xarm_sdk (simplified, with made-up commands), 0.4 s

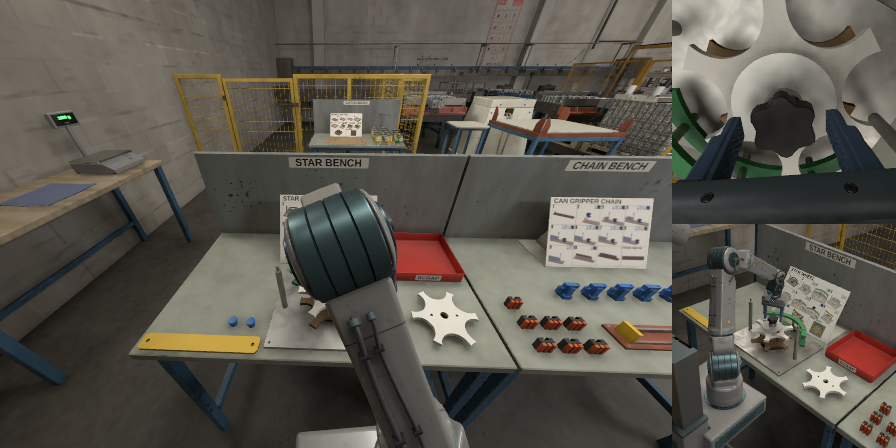R 508 128 159, 0 0 -100, -41 91 0, 68. Base. Camera 12 145 688, 83 -6 -56, -7 -100 0
arm.set_servo_cartesian([507.7, 128.5, 158.7, -179.9, 0.0, -156.0])
arm.set_gripper_position(528)
base.move(0.0, 0.0, 0.0)

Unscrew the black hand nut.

arm.set_servo_cartesian([507.1, 127.9, 153.4, -179.9, 0.1, -156.0])
base.move(0.2, 0.0, 0.0)
